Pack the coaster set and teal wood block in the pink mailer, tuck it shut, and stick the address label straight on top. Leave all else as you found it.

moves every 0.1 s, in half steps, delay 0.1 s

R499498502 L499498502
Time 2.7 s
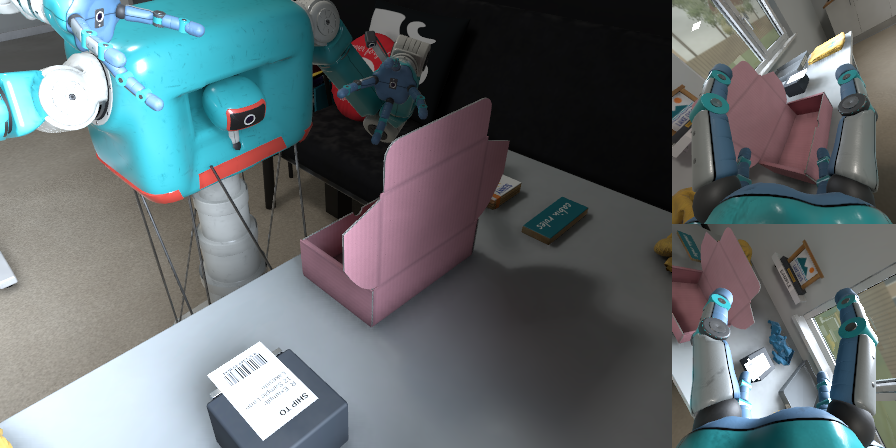C536 R450547395590529468469491405126t500427623i572500623m500572623r428500623e343562384 L516595463466507406407485533126t500573623i573500623m500427623r427500623e529647559

R499492502 L499492502e511484516
R499484502e508494491 L500482500e529456536
R499478502e513494487 L500476500e534440544
R500482500e513498487 L500484500e527446540
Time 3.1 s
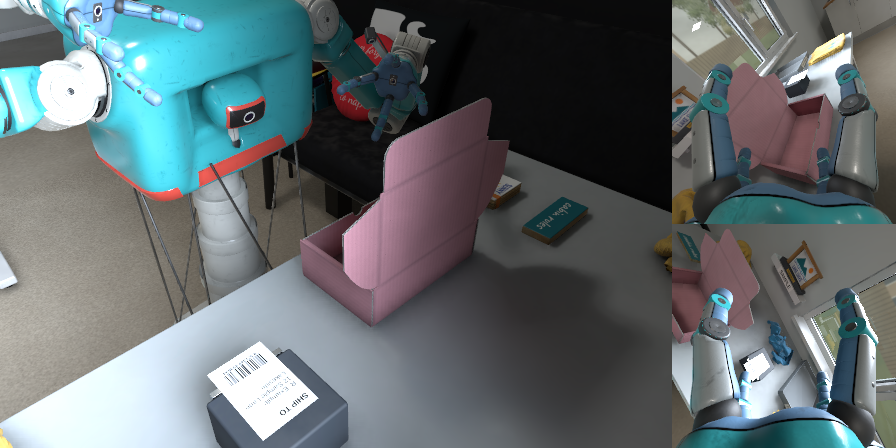C536 R450545396590529468469491405126t500427623i572500623m500572623r428500623e343561384 L516593463466507406407485533126t500573623i573500623m500427623r427500623e532643563

R500494500e510502492 Le518468527
hold
hold
hold
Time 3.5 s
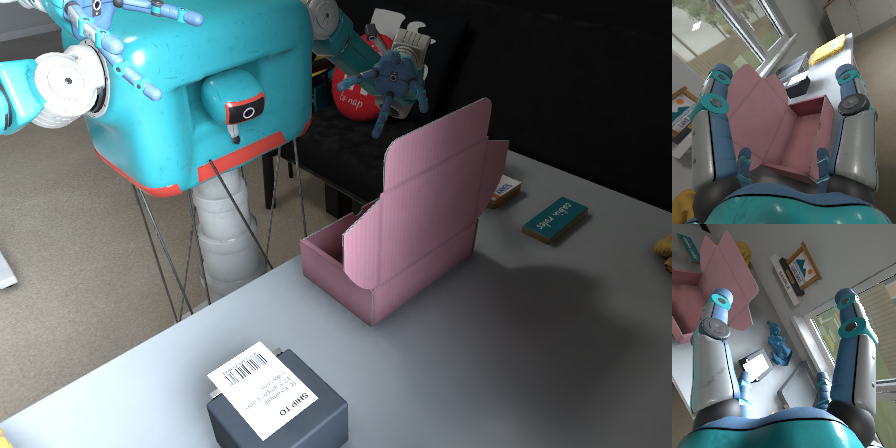C536 R450544395590529468469491405126t500427623i572500623m500572623r428500623e345561382 L517592463466507406407485533126t500573623i573500623m500427623r427500623e537635568

hold
B502500495
B507500481
B512500464
R499498497 L499498497 B515499455
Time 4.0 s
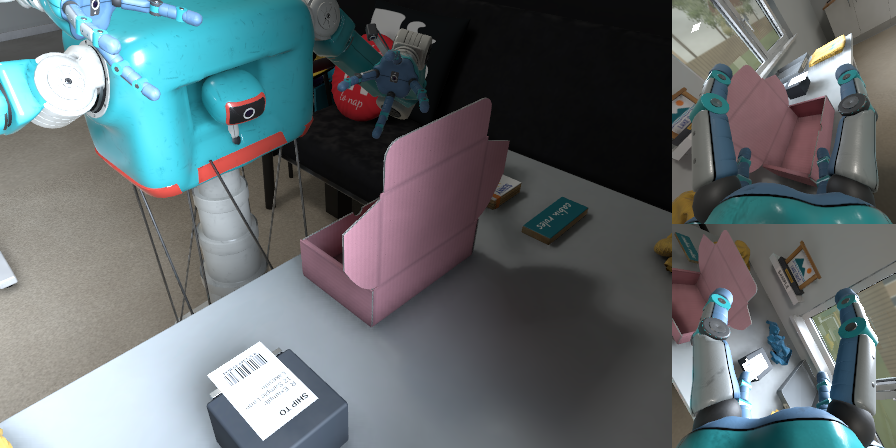C536 R449544394590529466467491406126t500427623i572500623m500572623r428500623e344561383 L517592461464507407407485534126t500573623i573500623m500427623r427500623e539635566

R498498499 B514498459
B508498476
hold
R498496503 L499496506
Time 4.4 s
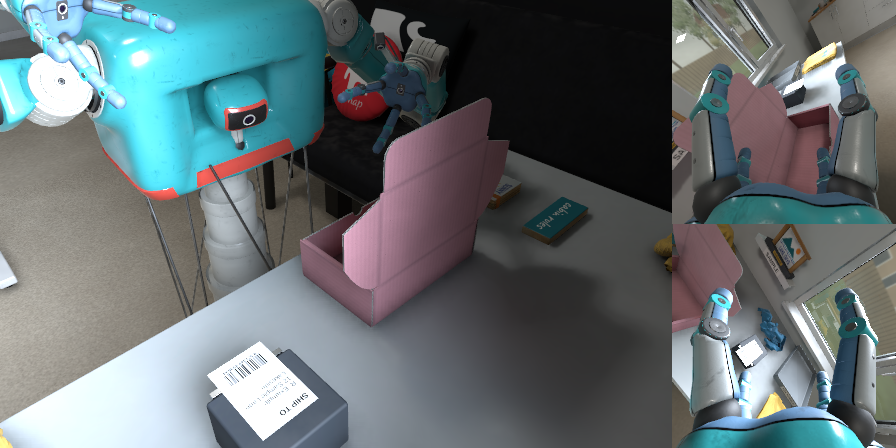C536 R442544389585529457457491410126t500427623i572500623m500572623r428500623e336561389 L516592448454507411412485544126t500573623i573500623m500427623r427500623e549635550

R499496502
hold
hold
hold
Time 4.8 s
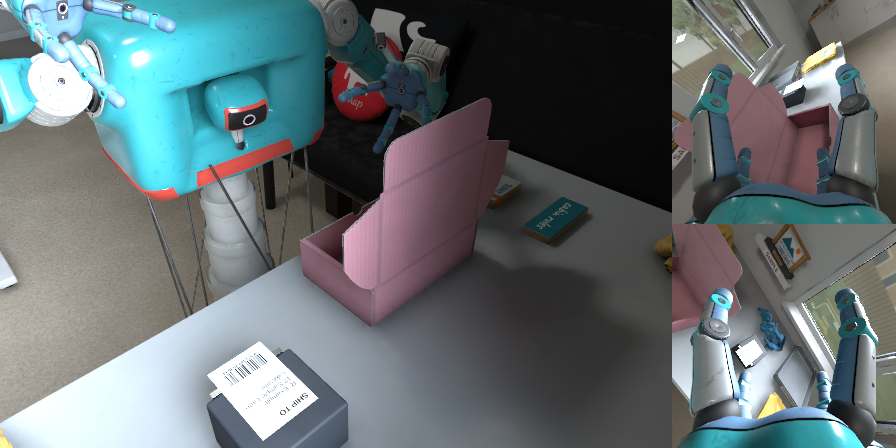C536 R442544389585529456457491410126t500427623i572500623m500572623r428500623e336561389 L516592448454507411412485544126t500573623i573500623m500427623r427500623e549635550

Lt500501500i501500500m500499500r499500500 B500500500
Lt500508497i508500497m500492497r492500497
Lt500519489i519500489m500481489r481500489
Lt500527481i527500481m500473481r473500481
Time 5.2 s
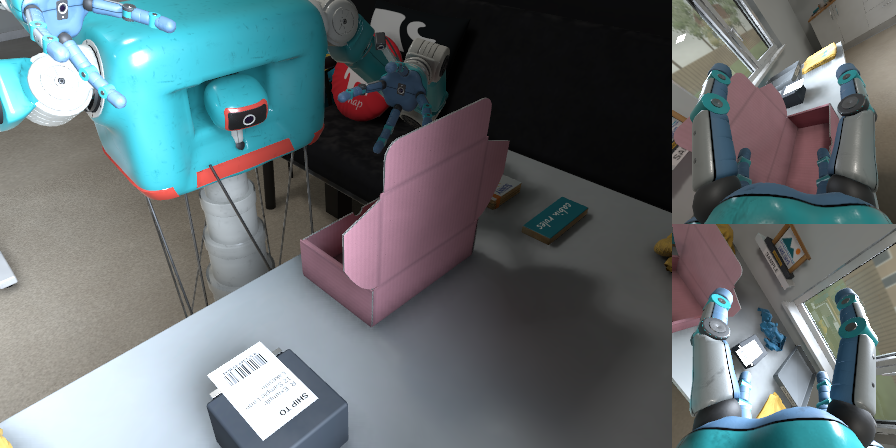C536 R442544389585529456457491410126t500427623i572500623m500572623r428500623e336561389 L516592448454507411412485544126t500575623i575500623m500425623r425500623e549635550

Lt500524479i525500478m500475478r475500478
hold
Lt500508491
hold
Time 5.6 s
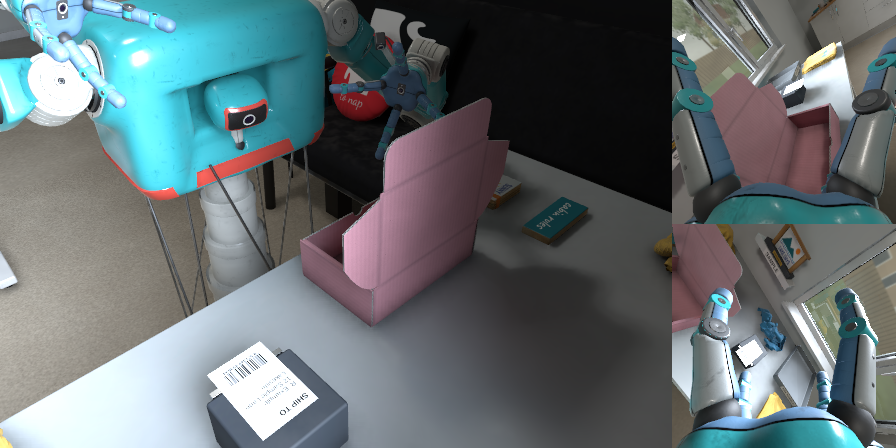C536 R442544389585529456457491410126t500427623i572500623m500572623r428500623e336561389 L516592448454507411412485544126t500601603i601500603m500399603r400500605e549635550

hold
R500496481508500498500t500506500i494500500m500494500r506500500 L513504506507496504500t500497504i498500502m500502502r501500502
R504496458517498499500t500512500i488500500m500488500r512500500 L528512512516490508500t500488510i492500507m500508507r508500507
R515502429529494499500 L550522521527482514500i492500507m500508507r509500508
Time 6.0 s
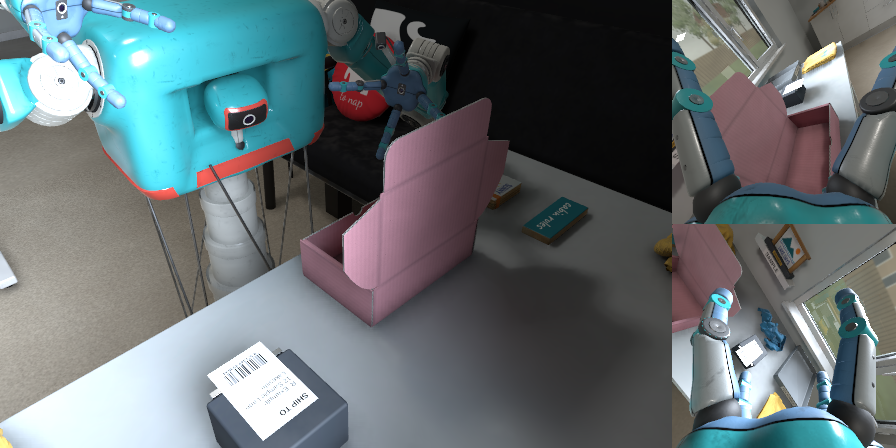C536 R442544388585529457457493410126t500428623i571500623m500571623r429500623e336562389 L517592449455508411411483543126t500604600i601500603m500399603r398500603e549635551

R526508415539490500500t500509499i490500499m500490499r510500499 L566528526534476518500t500489508i495500503m500505503r511500507
R533516429536488503500t500506500i490500500m500490500r510500500e503470507 L561526523532476517500t500493505i499500499m500501499r504500502
R536518452526488504500t500506500i489500500m500489500r511500500e514472497 L547520519525480513500t500499500i502500497m500498497r503500501
R535520465522488506500t500506500i488500500m500488500r512500500e536508468 L539516517522482511500t500499500i514500486m500486486r502500501
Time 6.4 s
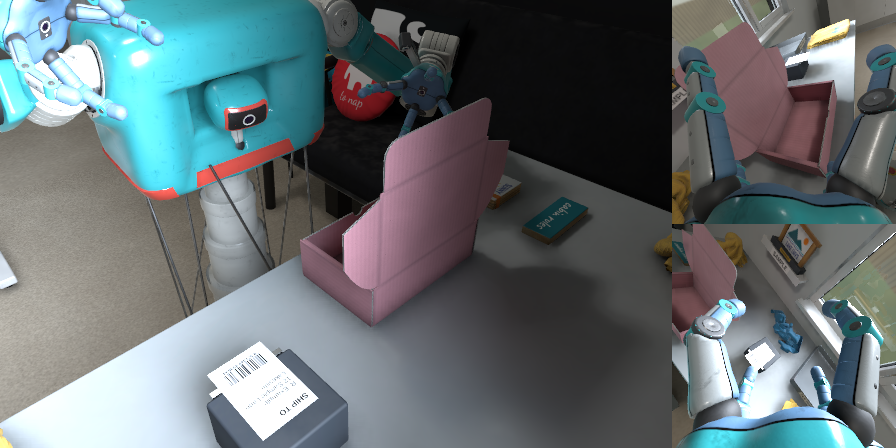C536 R447546373588539471463516408103t500442623i557500623m500557623r443500623e337561388 L529598452467524408409466524126t500591611i591500613m500409613r410500612e552629559

R540524468522484506500t500506500i489500500m500489500r511500500e557534448 L540516515522482511500t500497502i511500490m500489490r504500503
R564540475525476513500t500507500i489500500m500489500r511500500 L551522517528478515500t500500501i512500488m500488488r501500501
R591556489528468519500t500508500i488500500m500488500r512500500 L564530525537470520500t500498502i498500501m500502501
R606562510526460523500t500508500i488500500m500488500r512500500 L571532526539462524500i491500506m500509506
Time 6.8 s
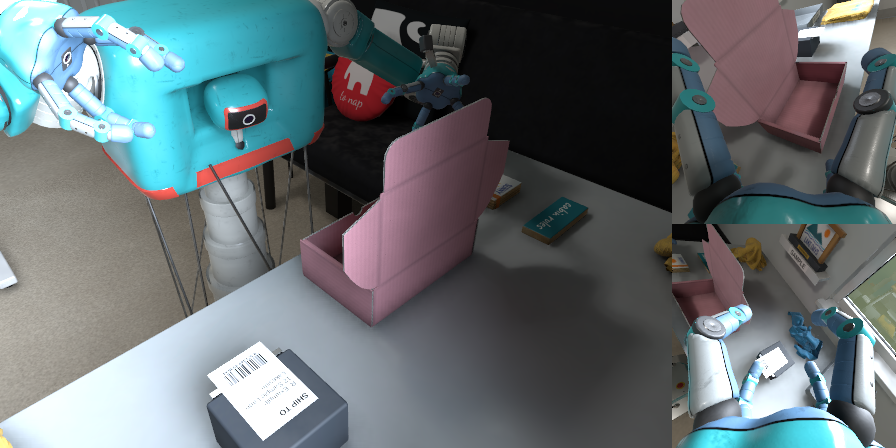C536 R459554366587549494476532408080t500450623i543500623m500543623r457500623e356569374 L541604456480541411411454499126t500590612i601500604m500399604r412500613e555622564

R607560527521458524500t500509500i495500500m500495500r505500500 L569530525538458523500t500499501i492500506m500508506
R596552542514460523500t500510500i495500500m500495500r505500500 L561526523536456522500i494500503m500506503
R584544551509464520500t500508500i499500500m500499500r501500500 L558524521535456519500t500495503i501500500m500499500r507500504
R561532542505472515500t500504499i489500498m500489498r511500498 L554522519532452517500t500488507i489500508m500511508r519500509e524470487
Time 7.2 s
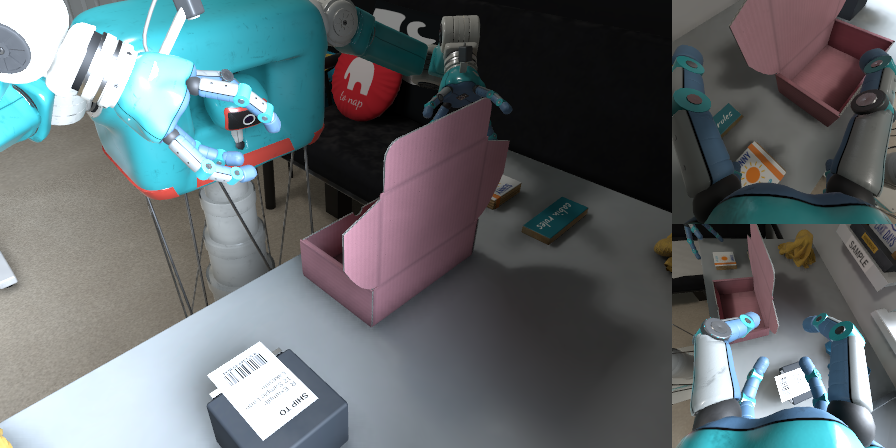C536 R478565371577560524495542410063t500459623i535500623m500535623r465500623e379574367 L554611461495560420424446464126t500589613i592500611m500408611r412500613e558616566

R537520527504482509500t500502500i498500500m500498500r502500500 L550522518528448515500t500501500i497500502m500503502r499500500e520476482
R517508515502492504500t500505499i493500498m500493498r507500498 L544520517524446510500t500504497e520478479
Rt500514497i485500495m500485495r515500495 L542518516522446506500r489500494e520480475
Rt500501500i502500500m500502500r498500500 L540518515517446503500e515490474
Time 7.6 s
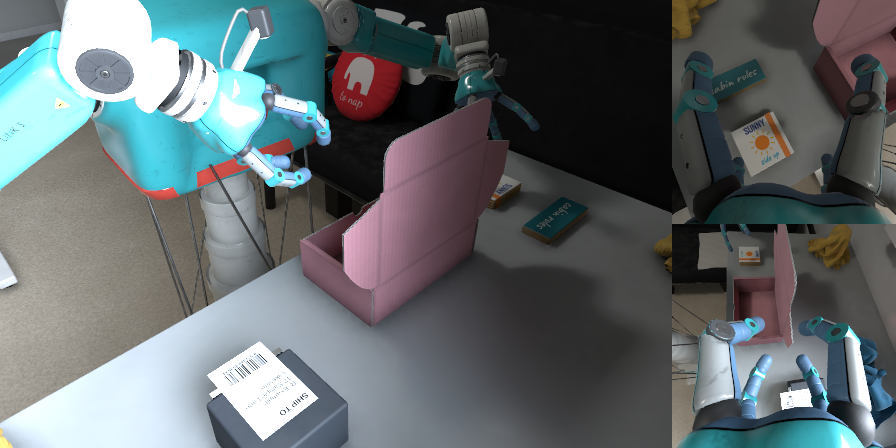C536 R488571377567564537505545411052t500464623i530500623m500530623r470500623e392576366 L566617465515576437450451429126t500586615i587500615m500413615r416500616e563610562

Rt500499501i506500502m500506502r494500502 L540518515512446500500
L531514511507458497500
Ri506500501m500506501r494500501 L518508509504472498500
L509504505503486499500
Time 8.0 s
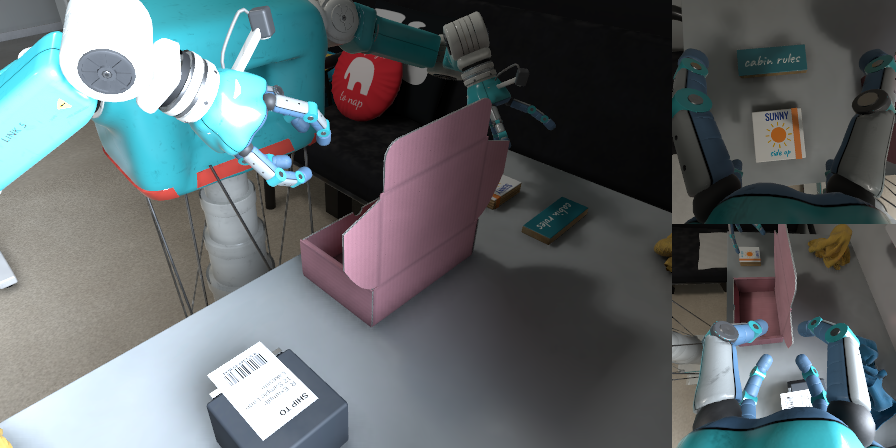C536 R488571377567564537505545411049t500468623i530500623m500530623r470500623e392576366 L575621468535582454480458411126t500588613i589500613m500411613r411500613e565608557

L505502503500494500500
L502498501500498500500
hold
hold
